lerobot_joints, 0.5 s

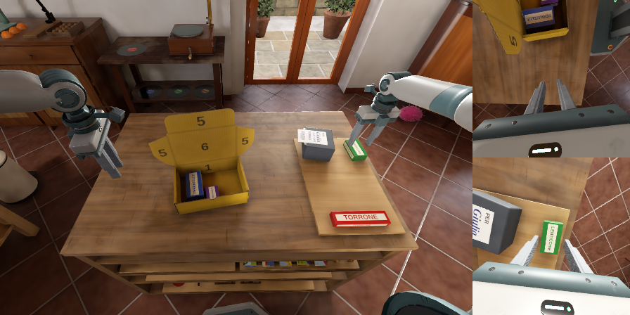R joints 81 54 -100 54 96 -72 4, 669 -602 74, 0 0 -100, -7 -100 0, 67. L joints 108 47 -121 110 96 -70 -29, 570 279 192, -1 0 -100, -100 -4 1, 30. Torso joints 768. Base. Head -9 49. Camera 133 -13 690, 65 -10 -75, -15 -99 0
{"right_j1.pos": 80.9, "right_j2.pos": 54.1, "right_j3.pos": -100.2, "right_j4.pos": 54.1, "right_j5.pos": 96.3, "right_j6.pos": -72.4, "right_j7.pos": 3.7, "right_grip.pos": 52, "left_j1.pos": 108.1, "left_j2.pos": 47.0, "left_j3.pos": -120.6, "left_j4.pos": 109.8, "left_j5.pos": 96.4, "left_j6.pos": -69.8, "left_j7.pos": -29.3, "left_grip.pos": 23, "t1.pos": 767.9, "forward.pos": 0.0, "left.pos": 0.0, "turn_left.pos": 0.0, "pan.pos": -8.6, "tilt.pos": 48.7}

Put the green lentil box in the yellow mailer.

{"right_j1.pos": 77.5, "right_j2.pos": 51.8, "right_j3.pos": -101.7, "right_j4.pos": 50.3, "right_j5.pos": 97.9, "right_j6.pos": -68.2, "right_j7.pos": 2.1, "right_grip.pos": 46, "left_j1.pos": 108.4, "left_j2.pos": 47.1, "left_j3.pos": -120.6, "left_j4.pos": 109.9, "left_j5.pos": 96.6, "left_j6.pos": -70.0, "left_j7.pos": -29.3, "left_grip.pos": 23, "t1.pos": 765.5, "forward.pos": 0.0, "left.pos": 0.0, "turn_left.pos": 0.0, "pan.pos": -8.7, "tilt.pos": 48.7}
